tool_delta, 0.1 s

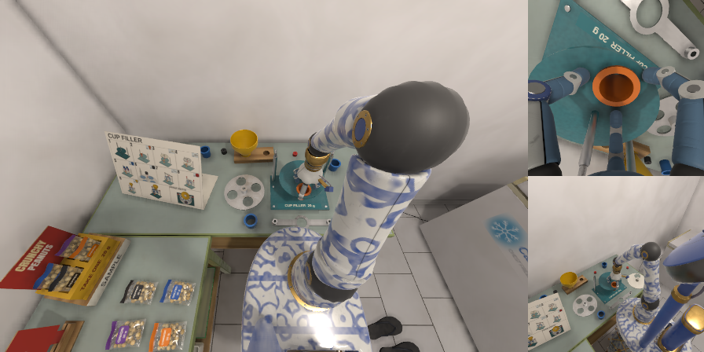R 167 623 371, 0 100 0, -100 0 -8, 71, tips 0 -43 146, 38 22 146, -38 22 146. Base. Camera 756, 0 82 57, 100 0 0

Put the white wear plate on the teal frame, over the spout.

R500500494500500500501t500500500i500500500m500500500 B500500500
